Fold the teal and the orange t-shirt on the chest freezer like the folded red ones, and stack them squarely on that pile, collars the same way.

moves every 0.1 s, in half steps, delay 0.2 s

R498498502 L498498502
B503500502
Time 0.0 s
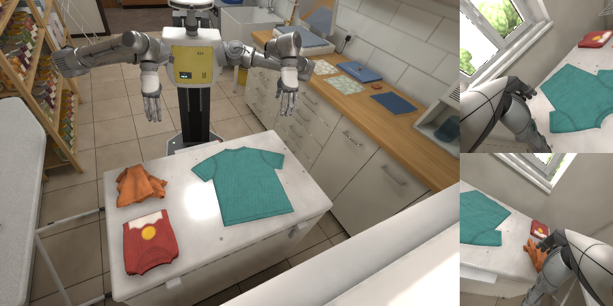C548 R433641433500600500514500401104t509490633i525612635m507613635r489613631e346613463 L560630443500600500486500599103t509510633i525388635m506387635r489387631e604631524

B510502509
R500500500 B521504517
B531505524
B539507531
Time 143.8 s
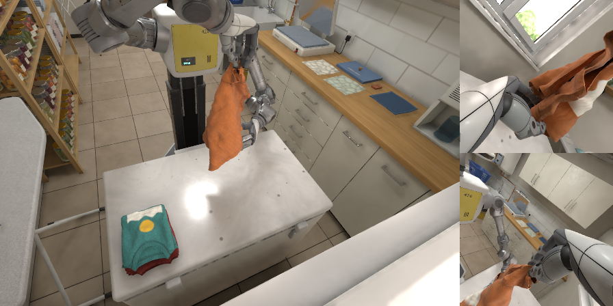C548 R507564393518597519566474570000t517539635i525554636m507554637r489551631e417555405 L507645404404506471471500596027t515473634i525430636m507429636r489428631e562676524

Rt507546474 Lt501495500i500507500m500506500r500505500
Rt507546474 Lt501495500i500507499m500506500r500505500
Rt507546473 Lt501495500i500507499m500506500r500505500
Rt507546473 Lt501495500i500506500m500506500r500506500
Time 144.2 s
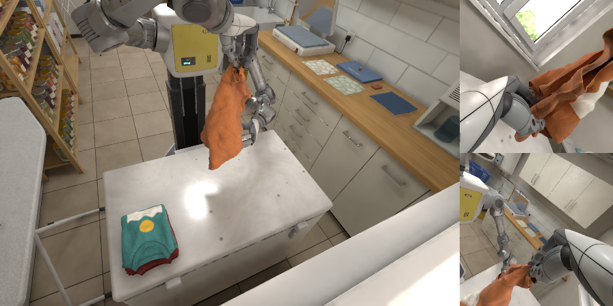C548 R507564393518597519566474570000t517539635i525554636m507554637r489551631e417555405 L507645404404506471471500596014t516467634i525438636m507436636r489434632e562676524

Rt507546473 Lt501495500i500505500m500506500r500506500
Rt507546474 Lt501495500i500505499m500506500r500506500
Rt507546474 Lt501495500m500506500r500506500
Rt507546473 Lt501494500r500506500
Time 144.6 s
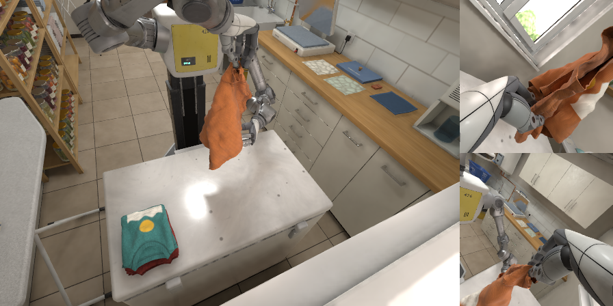C548 R507564393518597519566474570000t517539635i525554636m507554637r489551631e417555405 L507645404404506471471500596000t517461635i525446636m507444636r489442632e562676524

Rt507546473 Lt501496499m500503498
Rt507546473 Lt502480493i497511496m499507496
Rt507546474 Lt505464483i494519491m498512493
Rt507546474 Lt507452473i491526486m498516491
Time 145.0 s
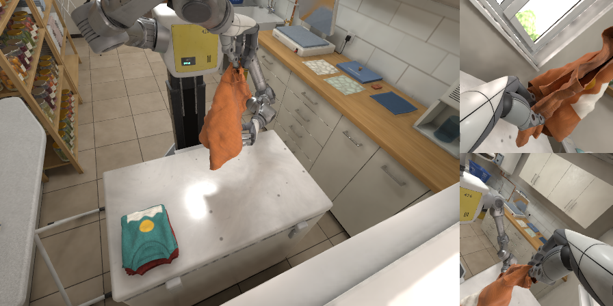C548 R507564393518597519566474570000t517539635i525554636m507554637r489551631e417555405 L507645404404506471471500596000t517461636i526447635m507446637r489448632e562676524

Rt507546473 Lt507453473
Rt507546473 Lt507455473
Rt507546473 Lt507455474
Rt507546474 Lt507455474
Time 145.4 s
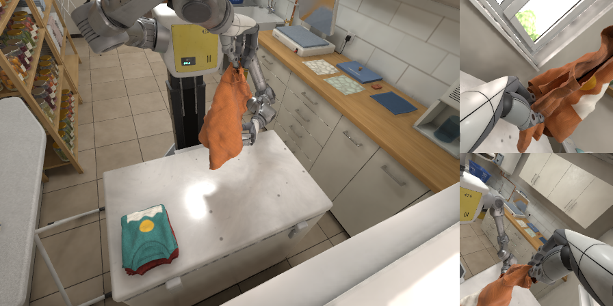C548 R507564393518597519566474570000t517539635i525554636m507554637r489551631e417555405 L507645404404506471471500596000t517458635i527447636m506449635r489449632e562676524

Rt507546474 Lt507455474
Rt507546473 Lt507455473
Rt507546473 Lt507455473
Rt507546473 Lt506455473
Rt507546474 Lt506455474
Rt507546474 Lt506455474
Rt507546473 Lt506455474
Rt507546473 Lt506455473
Rt507546473 Lt506455473
Rt507546474 Lt506455474
R496498500500504500500t507546474 L503496504499498497500t506455474
R490500497500508500500t507546473 L513494505502498492500t506455474
R485500494500514500500t507546473 L520492506502498487500t506455473
R482500491500518500500t507546473 L523488507503498486500t506455473
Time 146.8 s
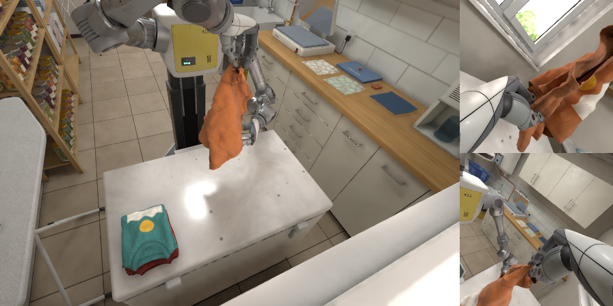C548 R507564392518597519567474569000t517539635i525554636m507554637r489551631e416555405 L508645404405506471471500596000t517458635i527446636m506449636r489449632e562676524

R481502488500520500500t507546473 L528486507505498482500t506455474
R480502487500522500500t507546474 L532484508504498479500t506455474
R479504485500524500500t507546474 L535482507505498478500t506455474
R477506484498526499500t507546473e453498503 L535480507505498478500t506455474
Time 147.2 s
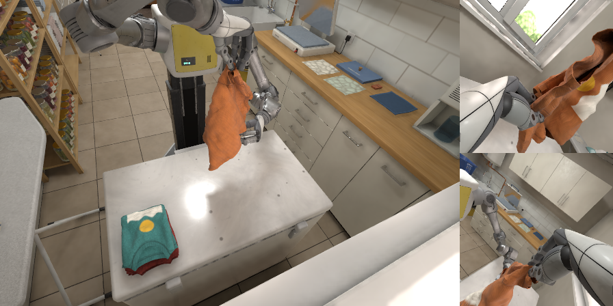C548 R504564390520597517574474562000t517539635i525554636m507554637r489551631e409556405 L512644405406516470470501595000t517458635i527446636m506449636r489449632e568673524

R476508485498528499500t507546473e450496506 L537478508504496475500t506455474
R474510485500530500500t507546473e451498508 L538474508505496473500t506455474
R474512485500532500500t507546474 L539472507506496471500t506455474
R477514484500532500500t507546474 L542470506506496471500t506455474
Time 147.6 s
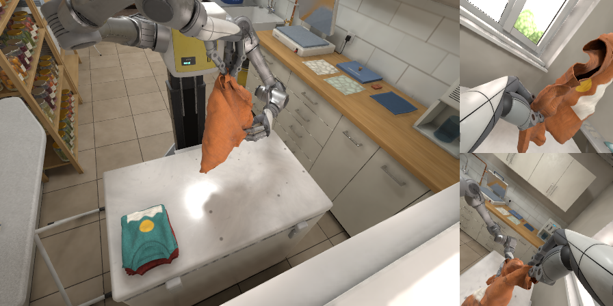C548 R500566386523597512585474547000t517539635i525554636m507554637r489551631e397555406 L520641406411532469468502595000t517458635i527446636m506449636r489449632e577666523

R477518484500532500500t507546474 L540468505507498470500t506455474
R477520484498534499500t507546474 L540464505507498470500t506455474
R477520484498536499500t507546474 L538462504507496470500t506455474
R479522485500536500500t507546474 L537460503505496469500t506455474
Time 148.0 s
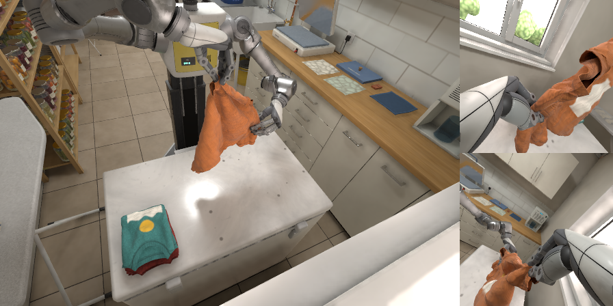C548 R494570381525597506594474522000t517539635i525554636m507554637r489551631e386555408 L531635407422555468466506594000t517458635i527446636m506449636r489449632e587655521

R480524485500536500500t507546474e466488518 L535460502506496467500t506455474
R482528486500536500500t507546474e468486519 L536458500508496468500t506455474
R484528487498536499500t507546474i492473485 L534456499508496468500t506455474
R486530488498536499500t507546474 L532456499508496468500t506455474
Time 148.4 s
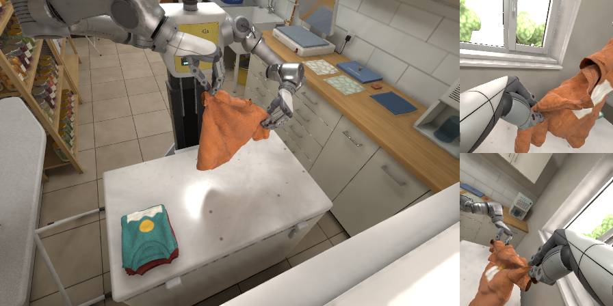C548 R490576376526597499597474496000t517540635i525554636m507554637r489551631e376553413 L540628407439573469465510593000t517458635i527446636m506449636r489449632e595641516

R488530489500534500500t507546474 L529456497507496470500t506455474
R488532492500534500500t507546474 L526454498507496470500t506455474
R492532494500534500500t507546474 L524454497504496471500t506455474
R494530495498532499500t507546474 L522456496506496471500t506455474
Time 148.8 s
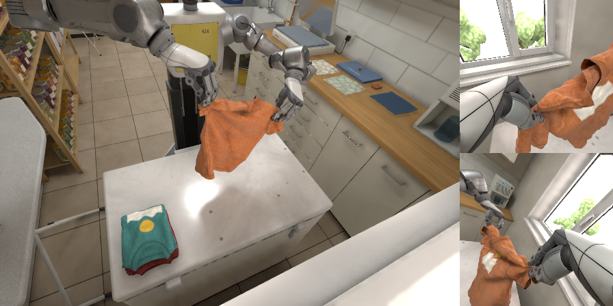C548 R487582373525597493592474470000t517540635i526554636m507554637r489551631e370551416 L548619406458586472465513593000t517458635i527446636m506449636r489449632e600626511

R496530494498530499500t507546474 L518458496505496473500t506455474
R498530495500528500500t507546474e511506492 L513458496505498473500t506455474
R502528496500528500500t507546474 L514460494506498476500t506455474
R503524499498526499500t507546474 L513464493505496478500t506456474
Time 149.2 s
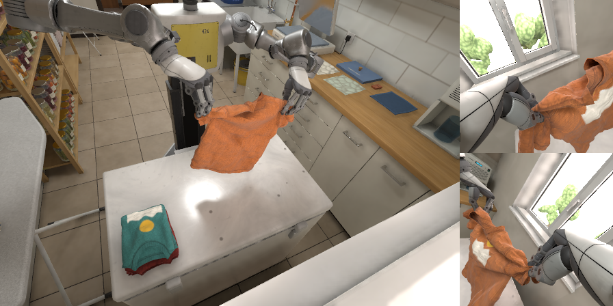C548 R486590371522597486582474449000t517540635i526554636m507554637r489551631e368552417 L554610405479594474465517592000t517457635i527446636m506449636r489449632e601613505

R503524499500524500500t507546474 L509466496504496479500t506456474
R502522501500520500500t507546474 L506470496503498481500t506456474
R502518501500518500500t507546474 L506472496502498483500t506456474
R502516501500516500500t507546474 L505476496503498486500t506456474
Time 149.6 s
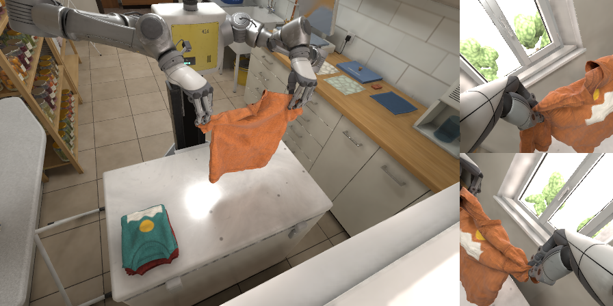C548 R486596369519597483570474434000t517540635i526554636m507554637r489551631e370554415 L558603404496597478466519592000t517457634i527447636m506449636r489449632e600603499

R502512501500512500500t507546474 L503482499503498490500t506456474
Rt507546474 Lt506456474
Rt507546474 Lt506456474
Rt507546474 Lt506456474
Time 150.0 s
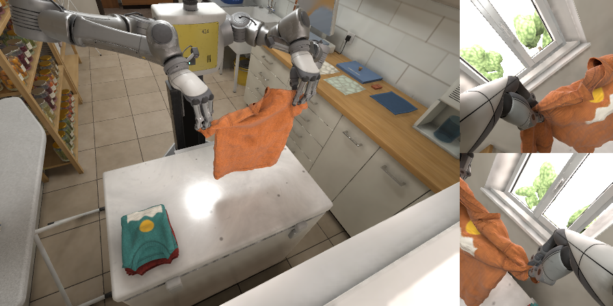C548 R486600369517597481562474426000t517540635i526554636m507554637r489551631e373556413 L560598402506598480467521592000t517457634i527447636m506449636r489449632e599597496

Rt507546474 L499498502t506456474
Rt507546474 Lt506456474
Rt507546474 Lt506456474
R501498503t507546474 Lt506456474
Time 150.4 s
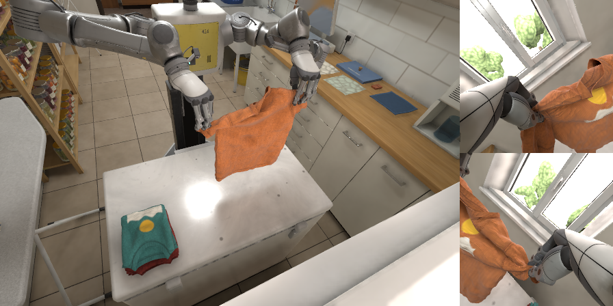C548 R487600369517597481562474426000t517540635i526554636m507554637r489551631e373556413 L560598402507598480467521592000t517457634i527447636m506449636r489449632e599597495

Rt507546474 Lt506456474
R500498504t507546474 Lt506456474
Rt507546474 Lt506456474
Rt507546474 Lt506456474
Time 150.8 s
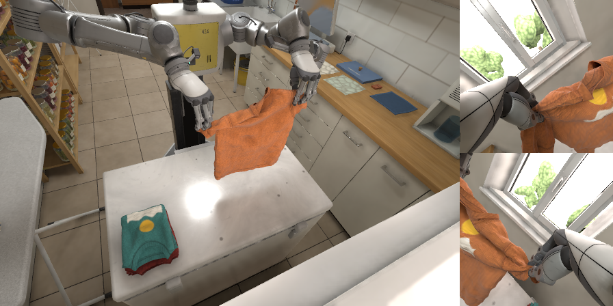C548 R487600369517597481562474426000t517540635i526554636m507554637r489551631e373556413 L560598402507598480467521592000t517457634i527447636m506449636r489449632e599597495

Rt507546474 Lt506456474
Rt507546474 Lt506456474
Rt507546474 Lt506456474
Rt507546474 Lt506456474
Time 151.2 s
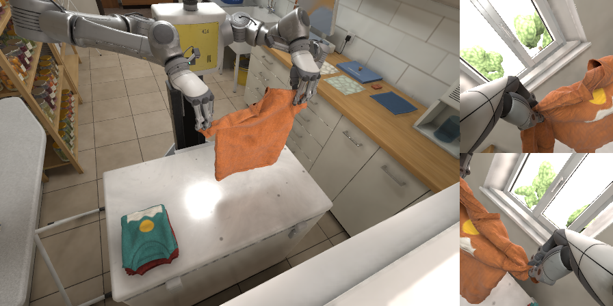C548 R487600369517597481562474426000t517540635i526554636m507554637r489551631e373556413 L560598402507598480467521592000t517457634i527447636m506449636r489449632e599597495

Rt507546474 Lt506456474
Rt507546474 Lt506456474
Rt507546474 Lt506456474
Rt507546474 Lt506456474
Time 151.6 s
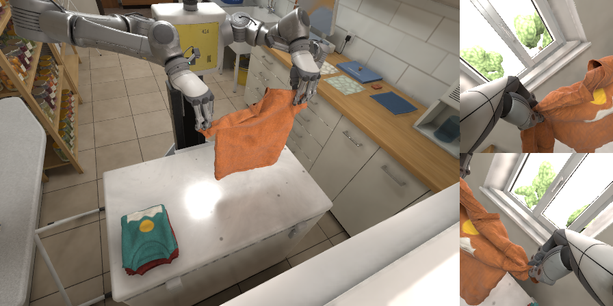C548 R487600369517597481562474426000t517540635i526554636m507554637r489551631e373556413 L560598402507598480467521592000t517457634i527447636m506449636r489449632e599597495

R504498493t507546474 L504498493498500499500t506456474
R510498476t507546474 L511500479t506456474
R517500464497500501500t507546474 L517502466496500498500t506456474
R519504458t507546474e530504486 L519502458t506456474
R521504455t507546474e534504486 L521502455496500498500t506456474
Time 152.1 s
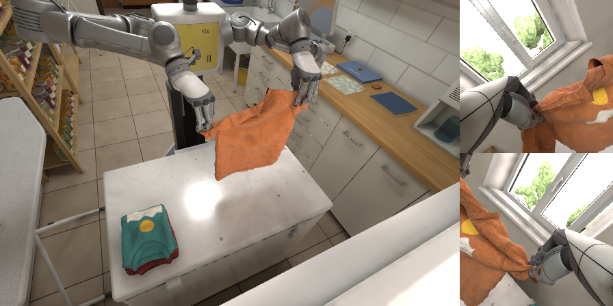C548 R488600366517597481562474426000t517540635i526554636m507554637r489551631e375556412 L561598400507598480467522592000t517457634i527447636m506449636r489449632e598598495

R522502453t507546474e535508484 L523502456495500497500t506456474
R523502451496500498500t507546474e539514482 L523506451493500496500t506456474
R525506448t507546474e541518481 L525508448493500496500t506456474
R526510441496502498500t507546474e546520481 L527508444492500498500t506456474
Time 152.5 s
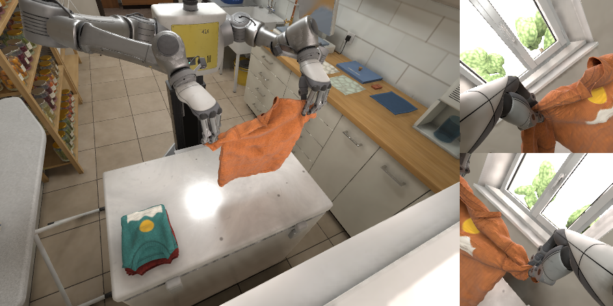C548 R493601356516597480562474426000t517540635i526554636m507554637r489551631e381557409 L566599389508597478467524591000t517457634i527447636m506449636r489449632e596598491

R528510438496502495500t507546474e548520482 L528510440492500498500t506456474
R528512436494500495500t507546474 L530516437492500498500t506456474
R529518434492500494500t507546474 L532518433491500495500t506456474
R529524434492500494500t507546474 L531522435489500495500t506456474
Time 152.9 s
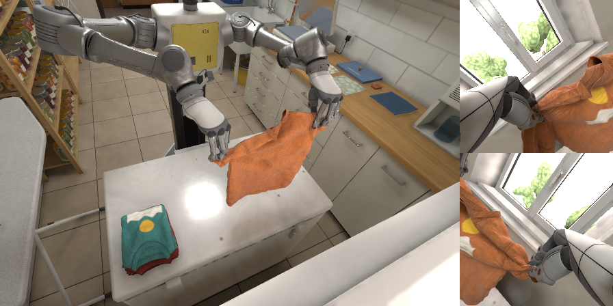C548 R499603342518596478561472426000t517540635i526554636m507554637r489551631e390560405 L572601376510596473468528590000t517457634i527447636m506449636r489449632e592599486

R529528434490500493500t507546474 L528526436488500496500t506456474
R529536439490500493500t507546474 L528536440488500496500t506456474
R527546444490500493500t507546474 L526548446488500496500t506456474
R517558464492502494500t507546474e536558487 L517560466490500497500t506456474e483536489
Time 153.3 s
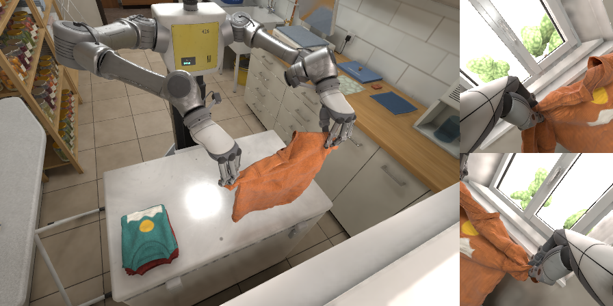C548 R506608327522594473560466428000t517540635i526554636m507554637r489551631e400568402 L579607361512594468469534589000t517457634i527447636m506449636r489449632e587602480

R502570492t507546474 L505570496t506456474e495546506
R488568523496500498500t507546474 L491570527t506456474e505556521
R477560549500500500500t507546474 L479562550t506456474e517552533
R470556563502500501500t507546474 L472556562502500501500t506456474e520544540
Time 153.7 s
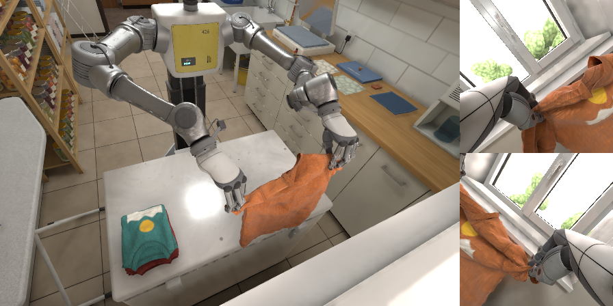C548 R510619318525592470559461429000t517540635i526554636m507554637r489551631e406579399 L583618352513592463469539587000t517457634i527447636m506449636r489449632e584610478

R469550565504500502500t507546474 L470552568504500502500t506456474
R469552565505500503500t507546474 L470552568505500503500t506456474
R472554564t507546474 L473554565506500501500t506456474
R473554561503500504500t507546474 L472554562506500501500t506456474
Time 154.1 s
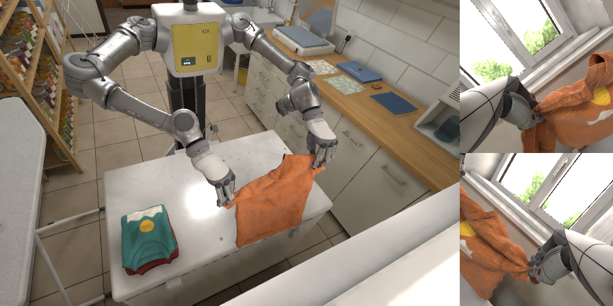C548 R504634330524592470559461429000t517540635i526554636m507554637r489551631e395587399 L577633365513592463469539587000t517457634i527447636m506449636r489449632e589621488

R472554560504498505500t507546474 L472554562t506456474
R472550560505498503500t507546474e474524507 L473554561504500502500t506456474e508532538
R474550559504500502500t507546474e476528508 L473554561505500503500t506456474
R473550556504500502500t507546474e481530506 L475552557t506456474
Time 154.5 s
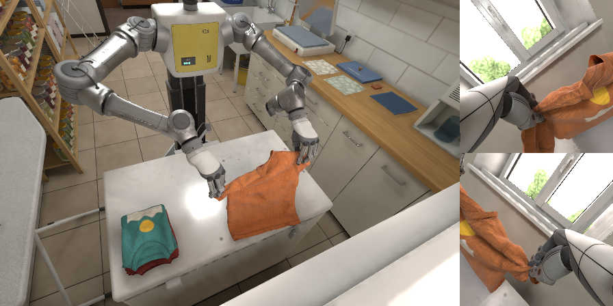C548 R498646343522593472560464428000t517540635i526554636m507554637r489551631e386595401 L571645378513593466469536588000t517457634i527447636m506449636r489449632e591630498

R474552554504500502500t507546474e480530508 L476552555504500500500t506456474
R476550551504500502500t507546474 L475552552504500500500t506456474
R477548549503500504500t507546474 L476548551504500502500t506456474
R477548549t507546474 L477548549504500502500t506456474
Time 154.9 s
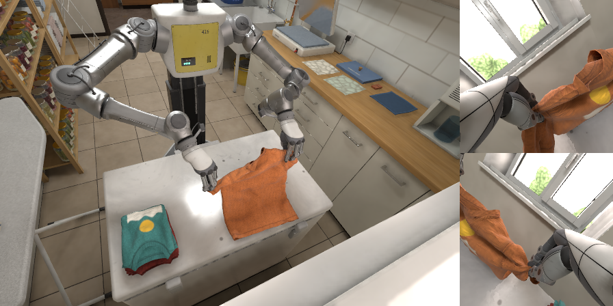C548 R492658355521594474560467427000t517540635i526554636m507554637r489551631e380601403 L566657391512594468469534589000t517457634i527447636m506449636r489449632e593637507

R479542545502500501500t507546474 L480544548t506456474
R480540544t507546474 L481542546502500501500t506456474
R481538542t507546474 L483540543t506456474
R483536538t507546474e491524509 L483538538t506456474e495520527
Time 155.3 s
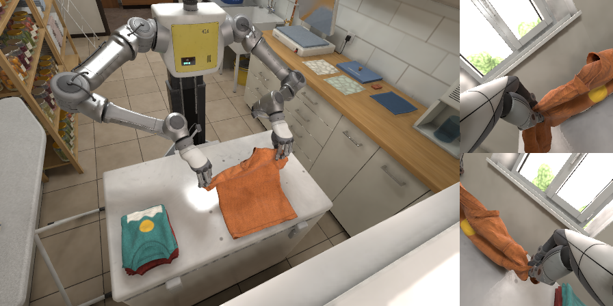C548 R487668366520595475561468427000t517540635i526554636m507554637r489551631e375608406 L561668402511595470468532589000t517457634i527447636m506449636r489449632e592645515

R483534536t507546474 L483536536t506456474
R485532533t507546474 L484532535t506456474
R487528529t507546474 L486528531t506456474
R491518522t507546474 L491518522t506456474
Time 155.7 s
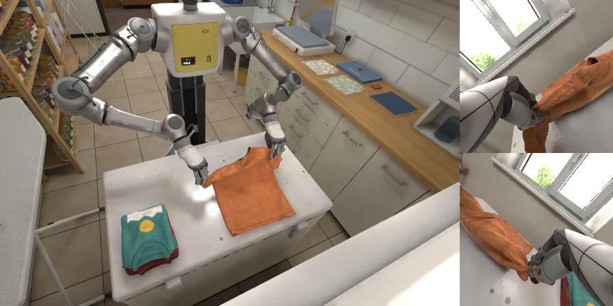C548 R483677374520595475561469427000t517540635i526554636m507554637r489551631e372614408 L557676410511595470468531589000t517457634i527447636m506449636r489449632e591650522

Rt507546474 Lt506456474
Rt507546474 Lt506456474
Rt507546474 Lt506456474
Rt507546474 Lt506456474
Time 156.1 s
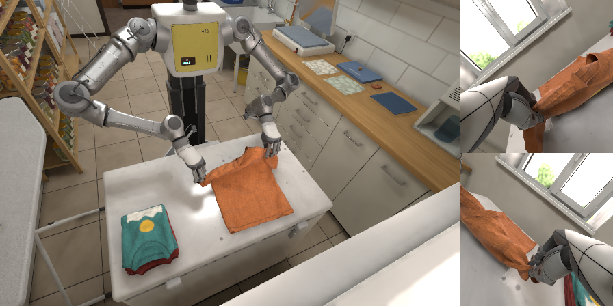C548 R481681378520595476561469427000t517540635i526554636m507554637r489551631e370618410 L555681415511595470468531589000t517457634i527447636m506449636r489449632e590653526

Rt507546474 Lt506456474
Rt507546474 Lt506456474
Rt507546474 Lt506456474
Rt507546474 Lt506456474
Rt507546474 Lt506456474
Rt507546474 Lt506456474
Rt507546474 Lt506456474
R497500505t507546474 L499500506t506456474
R491504518502502501500t507546474 L492504520t506456474
R484510530504504505500t507546474 L484510535498500499500t506456474
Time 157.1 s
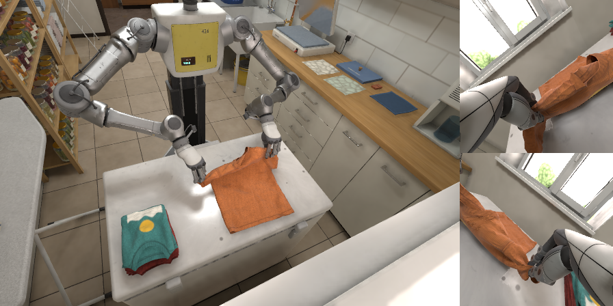C548 R481681378519595476561469427000t517540635i526554636m507554637r489551631e370618410 L555681414511595471468531589000t517457634i527447636m506449636r489449632e590653526

R483514538506504505500t507546474 L480516544496500498500t506456474e495514531
R483518541506506505500t507546474 L479520545496500498500t506456474
R485522537510506507500t507546474e505502498 L481524542495500497500t506456474
R486526531513506509500t507546474e510498494 L483528536490500497500t506456474
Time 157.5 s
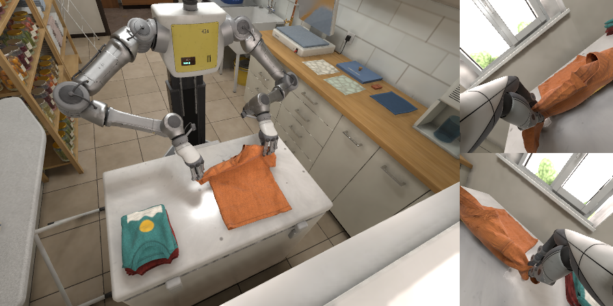C548 R479683383517596478560472425000t517540635i526554636m507554637r489551631e369619411 L552683421511595469468533589000t517457634i527447636m506449636r489449632e589655531

R490530524515506510500t507546474e515498492 L487530529488500496500t506456474
R494532517514506512500t507546474e520502492 L491532522490500497500t506456474
R497532510514502512500t507546474 L495532513493500496500t506456474
R499532506512500508500t507546474 L495530509495500497500t506456474
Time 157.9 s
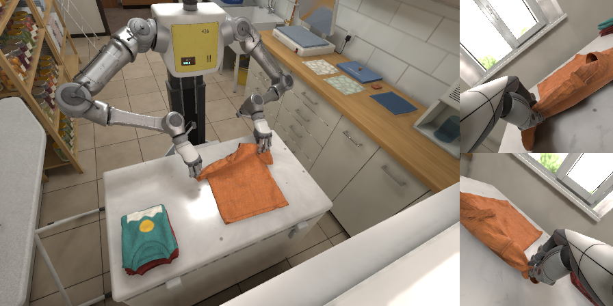C548 R475690391510599486557483420000t517540635i526554636m507554637r489551631e370620410 L549689428513592463469539587000t517457634i527447636m506449636r489449632e586661540

R499518502t507546474 L497518505t506456474
R497504501502500501500t507546474 L499504502497500501500t506456474
Rt507546474 Lt506456474
Rt507546474 Lt506456474
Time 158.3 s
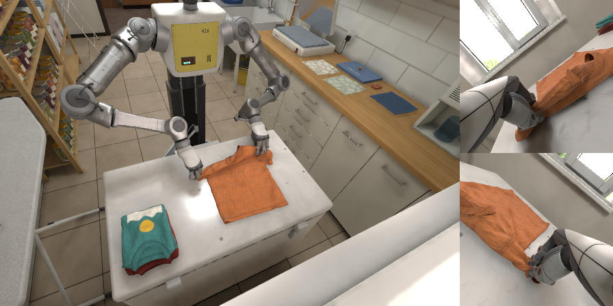C548 R475696392504600494557493418000t517539635i526554636m507554637r489551631e373621410 L548695430515590460470543585000t517457634i527447636m506449636r489449632e582664545

Rt507546474 Lt506456474
Rt507546474 Lt506456474
Rt507546474 Lt506456474
Rt507546474 Lt506456474
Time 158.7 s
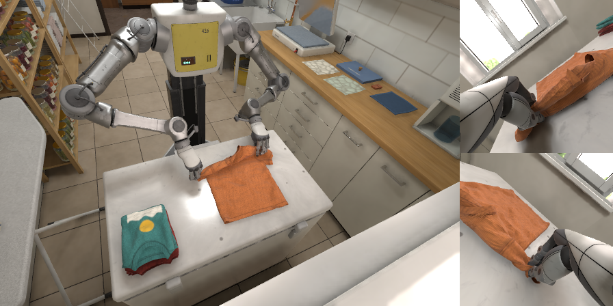C548 R475696392504600494557493418000t517539635i526554636m507554637r489551631e373620410 L548695430514590459469543585000t517457634i527447636m506449636r489449632e582664545

R499500502t504536482i495483492m499492494r500508502 Lt506456474
R499502502t498504498i500512502m500518501r499526504 Lt506456474
R501502503t494470500i500540501m500543500r500544501 Lt506456474
R501502503t493458500i501541500m499538500 Lt506456474
Rt493460499i499530498m498524498 Lt506456474
Rt497482498i499516497m499512497r500511498 Lt506456474
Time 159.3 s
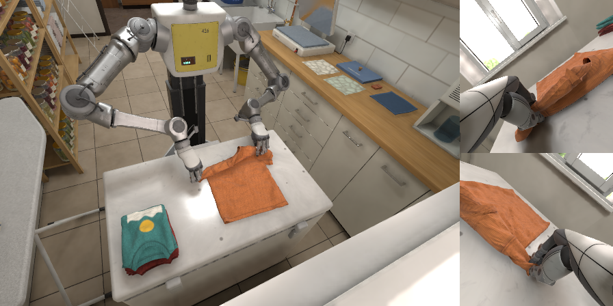C548 R475697392504600494557493418003t517543633i525560637m508563637r488568634e373621410 L548695430515590459469543585000t517457634i527447636m506449636r489449632e582664545

Ri499507499m500507499 Lt506456474
Rr500505499 Lt506456474
Rt500501500 Lt506456474
Lt506456474
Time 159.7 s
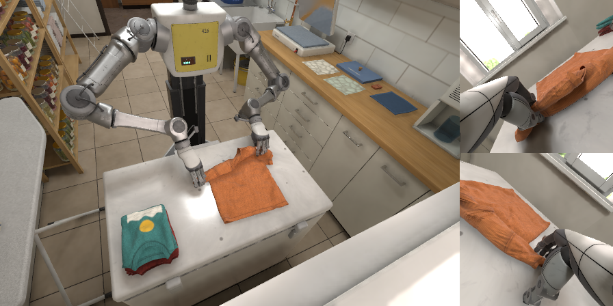C548 R475697392504600494557493418085t510500634i525601635m506600635r488600632e373621410 L548695430515590459469543585000t517457634i527447636m506449636r489449632e582664545

Lt506456474
Lt506456474
R499486502 Lt506456474
R499470502 Lt506456474
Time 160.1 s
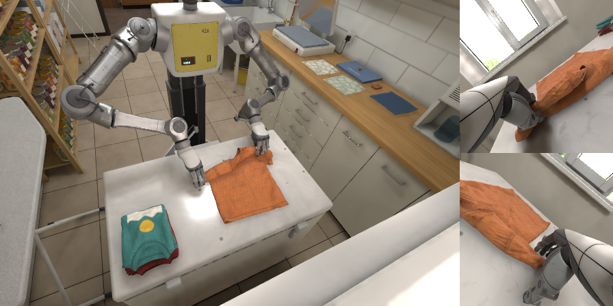C548 R475697392504600494557493418085t510500634i525602636m507602635r489602632e373621410 L548695430515590459469543585000t517457634i527447636m506449636r489449632e582664545

R504460502502500501500 Lt506456474
R509454505505500503500e513462484 Lt506456474
R517452506506502505500 Lt506456474
R529452510508502506500 Lt506456474
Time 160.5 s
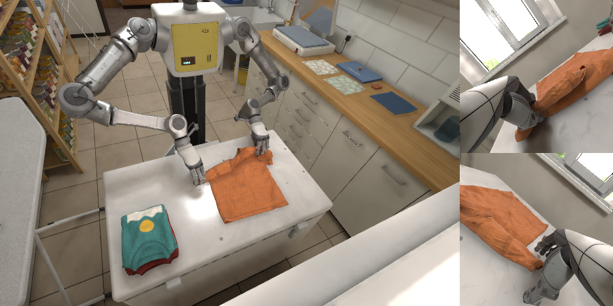C548 R475692392504600495557494418085t510500634i525602636m507602635r489602632e373618409 L548695430515590459469543585000t517457634i527447636m506449636r489449632e582664545

R540458514510500507500 Lt506456474
R548466520510498507500 Lt506456474
R556474527508498506500e567480478 Lt506456474
R561478529508498506500 Lt506456474
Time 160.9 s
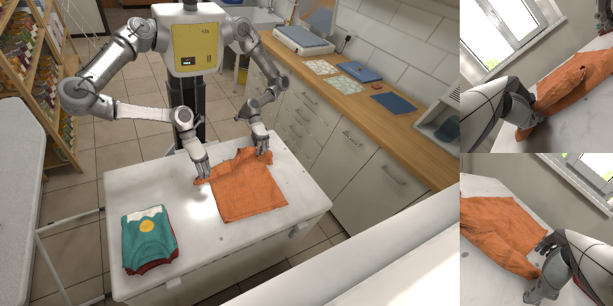C548 R480683394500600500557500418085t510501634i525602636m507602635r489602632e380610404 L548695430515590459469543585000t517457634i527447636m506449636r489449632e582664545

R565488527508498506500 Lt506456474
R568500526507498504500 Lt506456474
R561510522505498503500 Lt506456474
R547520518505500503500e559512499 Lt506456474
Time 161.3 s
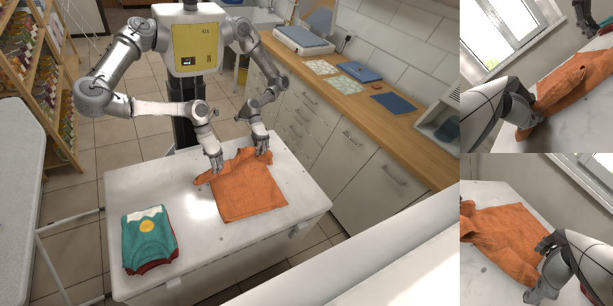C548 R494678400494600508558510419085t510501634i525602636m507602635r489602632e395608401 L548695430515590459469543585000t517457634i527447636m506449636r489449632e582664545

R529528513 Lt506456474
R512534508500500500500 Lt506456474
R500536504 Lt506456474
R497536505 Lt506456474
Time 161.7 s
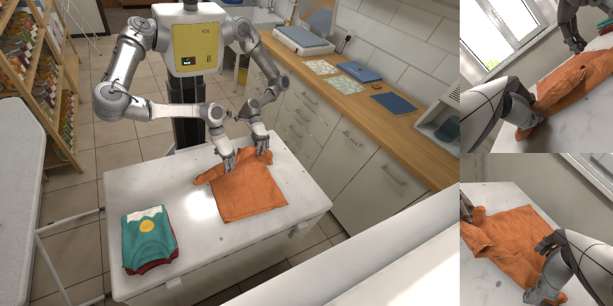C548 R505683404492599512558514420085t510501634i525602636m507602635r489602632e408611400 L548695430514590459469543585000t517457634i527447636m506449636r489449632e582664545

R496526503 Lt506456474
Lt506456474
Lt506456474
Lt506456474
